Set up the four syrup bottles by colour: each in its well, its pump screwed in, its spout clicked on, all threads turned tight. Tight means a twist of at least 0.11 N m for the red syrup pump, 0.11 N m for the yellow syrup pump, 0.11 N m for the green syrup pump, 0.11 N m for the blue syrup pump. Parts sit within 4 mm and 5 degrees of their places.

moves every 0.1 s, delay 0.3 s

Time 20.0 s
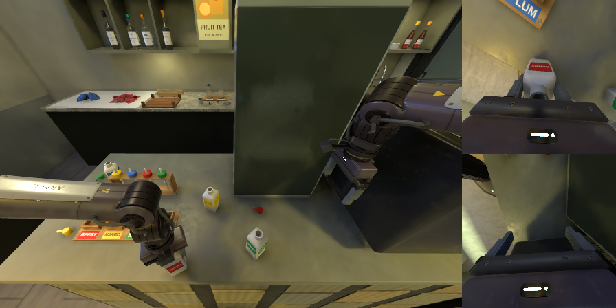C539 R584600329500600500503500600110e611516260 L453642292500600500590500544054e387542279

L452493518500507500500e483508468
L453495519501506501500e487507473
L453496519501506501500e491507478
L453497518500507501500
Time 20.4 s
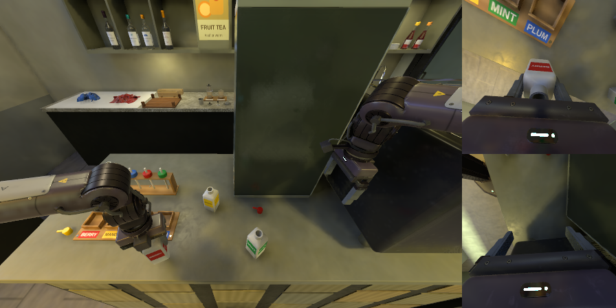C539 R584600329500600500503500600110e611516261 L436634299501600500594499535054e376543263

L453498518500506501500
L453498518501506500500
L453499518501506500500
L453499518500506501500
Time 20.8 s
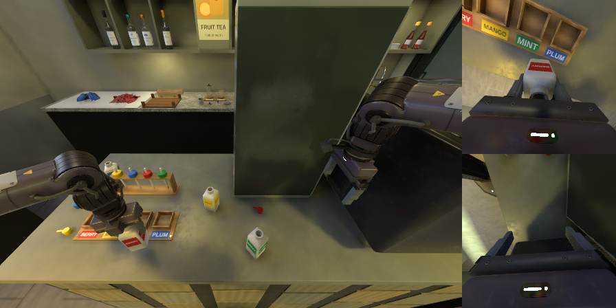C539 R584600329500600500503500600110e611516261 L415633308500600500597500526054e371546251

L453500518500506501500
L454500519501506501500e503493509
L454500519501506501500
L453500519501506501500
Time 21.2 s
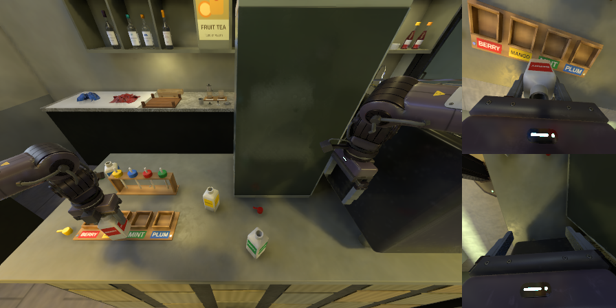C539 R584599329500600500503500600110e612516261 L394632316501600500598499518054e371549248

L454502517500506501500
L457502517500506501500
L466502514500506501500
L476503509501504501500
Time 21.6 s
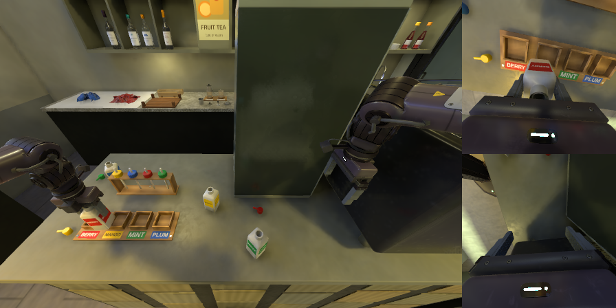C539 R584600329500600500503500600110e612516261 L373633325501600500600499509054e372547253

L488503504501502500500
L497501500
hold
L501499498
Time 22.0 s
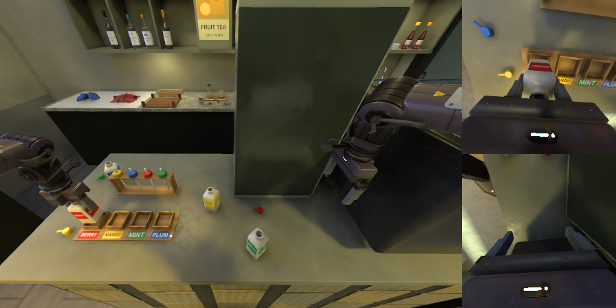C539 R584600329500600500503500600110e612516260 L358635331500600500600500501054e376545261

hold
hold
hold
hold
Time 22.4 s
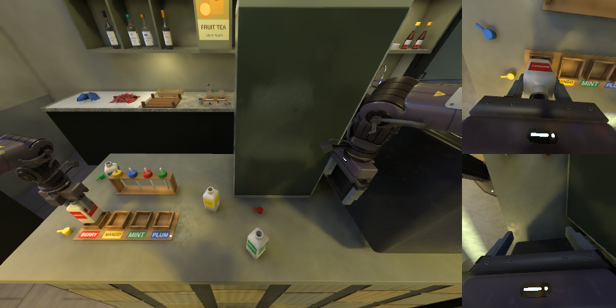C539 R584600329500600500503500600110e612516260 L356636332500600500600500500054e376546262

R502500498 L502498498
R503500498 L503498498
L503498499
L502498499
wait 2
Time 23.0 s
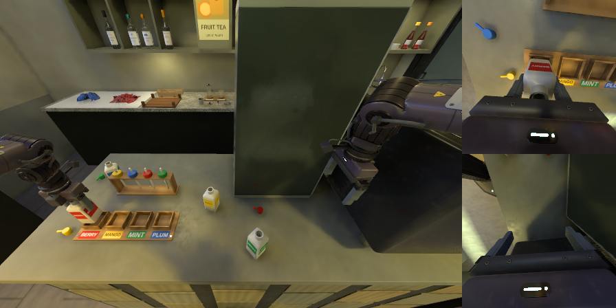C539 R584600329500600500503500600110e612516260 L357636331501600500600499500054e376546262

L501506498
L501513498
L501516499e502511507
L501514499e502513507
L500512498
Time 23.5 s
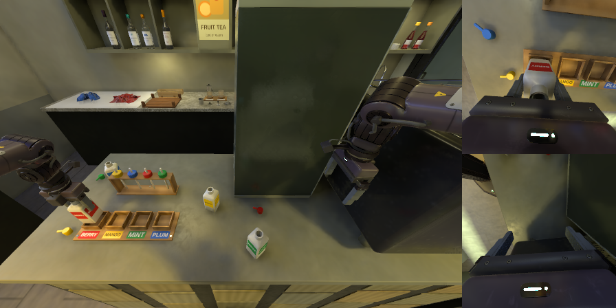C539 R584600329500600500503500600110e612516260 L357637331501600500600499500054e376546262

L501507499500500501518
L501503499
hold
L500500498
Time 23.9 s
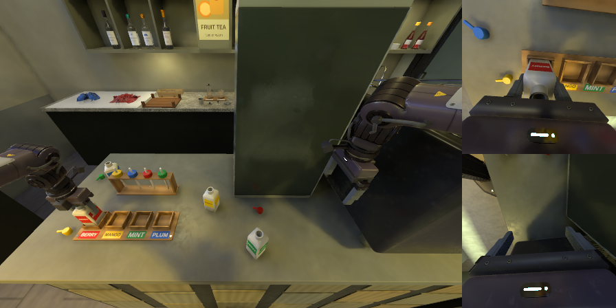C539 R584600329500600500503500600110e612516260 L357644331501600500600499500054e376550263

hold
hold
hold
hold
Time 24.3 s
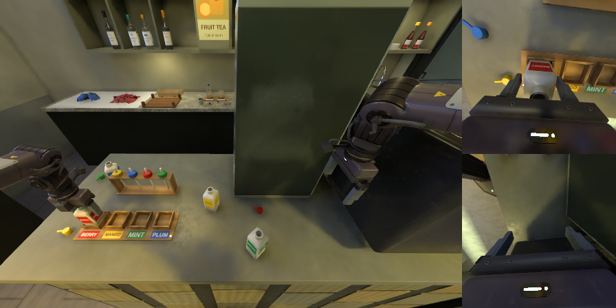C539 R584600329500600500503500600110e612516260 L357645331500600500600500500072e376551264

L501488499
L502476499500500500504
L504462500501501500500
L507454500500502500500
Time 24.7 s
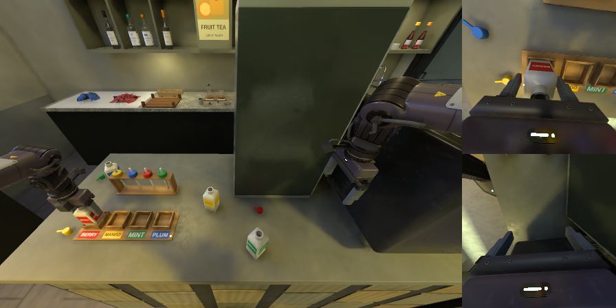C539 R584600329500600500503500600110e612516260 L357644331500600500600500500072e376551263

L521457501500504500500
L536467505500505500500e504484502
L547481507500505500500e506484507
L553493507499504500500
